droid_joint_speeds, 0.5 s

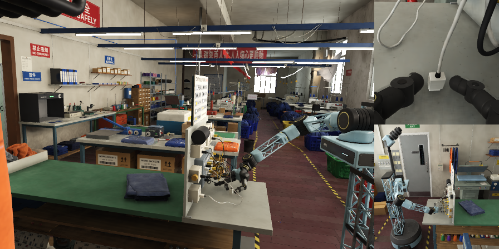R joints 86 99 55 95 -16 34 -26, 647 -215 42, 50 73 -46, 85 -51 10, 34, tips 0 -30 176, 30 124 157, 0 28 178, -30 125 157. Torso joints 712. Base. Camera 876 1412 702, 4 -99 -15, -100 -5 3

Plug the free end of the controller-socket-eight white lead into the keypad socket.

[-0.01, 0.00, 0.00, 0.01, 0.00, -0.02, 0.00, 0.81, 0.000, 0.008, 0.000, 0.000, 0.000, 0.000, 0.000, -0.007, 0.000, 0.000, 0.000, 0.000, 0.000, 0.000, 0.000, 0.000]
